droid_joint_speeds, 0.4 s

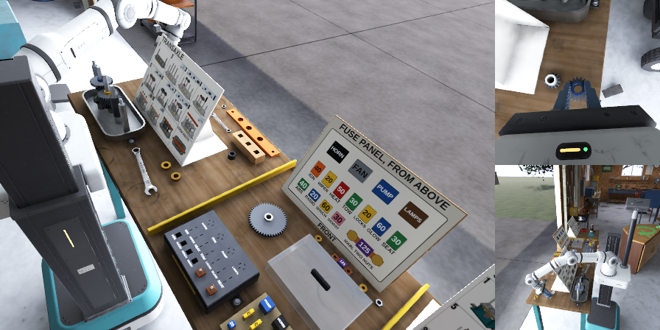R joints 54 72 45 10 98 15, 452 -479 64, -19 55 -82, 94 33 1, 25. Torso joints 578. Base. Camera -777 -122 774, 56 -43 -71, -49 -86 13

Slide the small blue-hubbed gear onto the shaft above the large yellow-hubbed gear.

[-0.07, -0.81, 1.28, 0.12, -0.49, 0.10, 1.00, 0.000, 0.000, 0.000, 0.000]
